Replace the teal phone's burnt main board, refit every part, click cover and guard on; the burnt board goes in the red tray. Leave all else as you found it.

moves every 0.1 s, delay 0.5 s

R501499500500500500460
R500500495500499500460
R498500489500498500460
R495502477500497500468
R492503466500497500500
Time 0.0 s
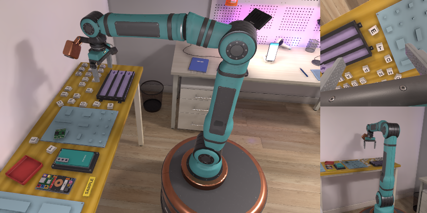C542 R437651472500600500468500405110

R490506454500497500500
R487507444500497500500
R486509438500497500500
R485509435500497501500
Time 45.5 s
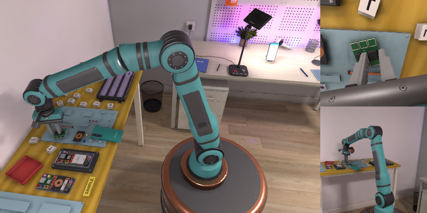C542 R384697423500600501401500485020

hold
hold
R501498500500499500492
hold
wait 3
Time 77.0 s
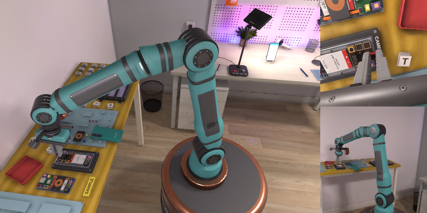C542 R398691391491599493401492514010

R491514525504500496500
R496510513
R499505507
hold
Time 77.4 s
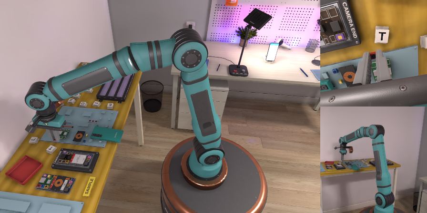C542 R390691409495600496401496513010

hold
hold
R501500500
R501502499500501500500
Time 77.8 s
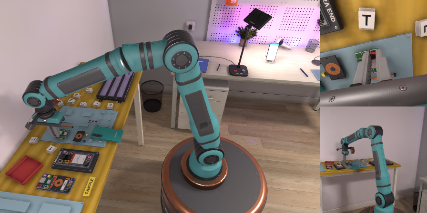C542 R386695417500600500401500513010

R501503499
R501504500
R501503501
R501503501
hold
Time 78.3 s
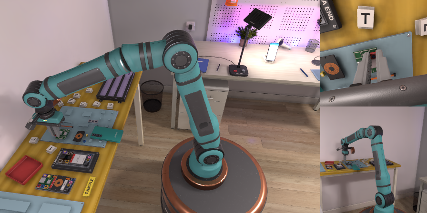C542 R386696418500600500401500513010

hold
hold
hold
R501499500500500500505
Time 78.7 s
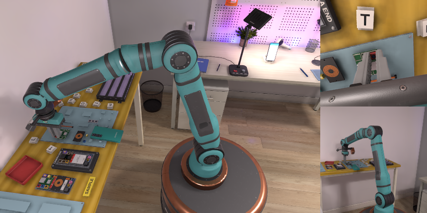C542 R386697418500600500401500514010

hold
hold
hold
R501497501
R501495501
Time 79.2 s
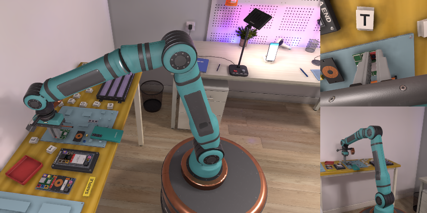C542 R386698418500600500401500514010

R501492501
R501489500
R503486497
R506483491
R512483480
R519485468
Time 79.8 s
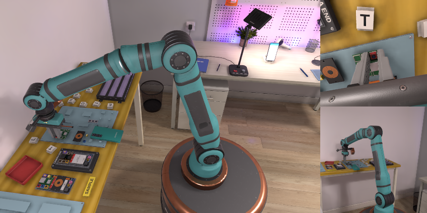C542 R386698418500600500401500514015

R526490456
R530494449
R532497445
R533498444
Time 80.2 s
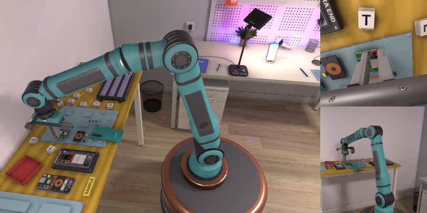C542 R386694417500600500401500514015

R532500446499499500500
R528502452
R522505462
R516507473
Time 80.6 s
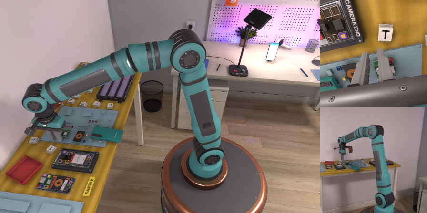C542 R393691405500600501401500514015

R510507483
hold
hold
R502499500
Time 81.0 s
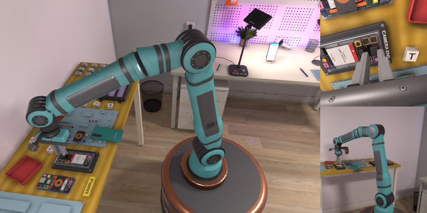C542 R403691388500600500401500514015

hold
hold
R501501501
R501503501
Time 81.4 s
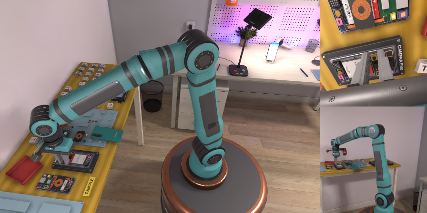C542 R407693381500600500401500513015

R501505500
R501506500
R501505500
R501504501
hold
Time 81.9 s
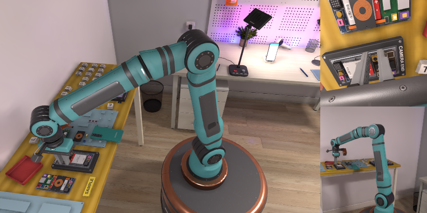C542 R407694381500600500401500513015

hold
hold
hold
R501498500500500500494
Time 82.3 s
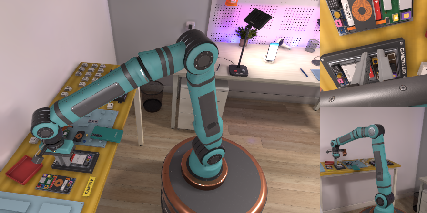C542 R407696380500600500401500513015

hold
hold
R501499500500500500497
R501498501497500498500
R501498501490500493500
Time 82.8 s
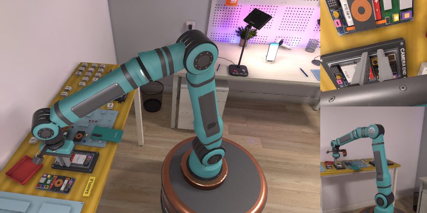C542 R407697381500600500401500513015

R501497501487500491500
R500496501
R501495501495500496500
R501493501
R502493501
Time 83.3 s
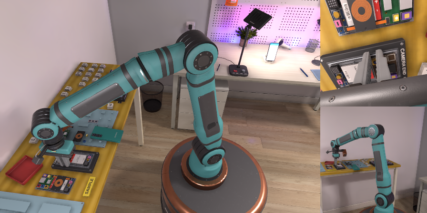C542 R407696380500600500401500513010

hold
hold
R501498500
hold
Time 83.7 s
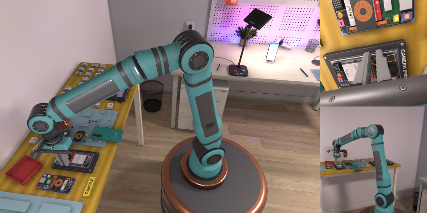C542 R407696381508599489401510513010

hold
R501495501
R500492502
R497489509501500501500
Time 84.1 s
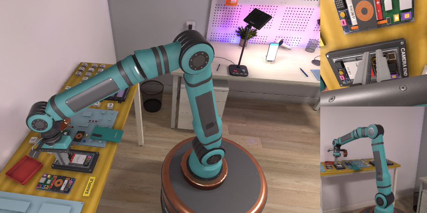C542 R407694381509599489401510513010

R494488518502500502500
R488490532504500503500
R483492545504500503500
R478495557504500503500
R476498563504500503500
R477503560505500504500
